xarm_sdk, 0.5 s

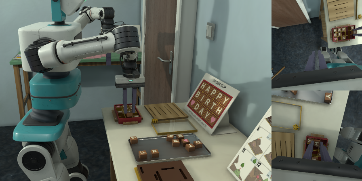R 367 -22 59, -1 0 -100, -99 -16 1, 26. L 260 260 218, 0 0 -100, 16 -99 0, 14. Base. Camera 335 -1200 562, 5 94 -33, 100 -5 2
right.set_servo_cartesian([366.9, -22.0, 58.6, 179.7, 0.1, -81.1])
right.set_gripper_position(175)
left.set_servo_cartesian([259.7, 259.8, 217.9, -179.9, -0.1, 9.1])
left.set_gripper_position(90)
base.move(0.0, 0.0, 0.0)

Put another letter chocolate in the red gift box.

right.set_servo_cartesian([366.9, -21.3, 42.4, 179.7, 0.1, -81.1])
right.set_gripper_position(155)
left.set_servo_cartesian([259.9, 259.9, 218.0, -180.0, -0.2, 9.2])
base.move(0.1, 0.0, 0.0)
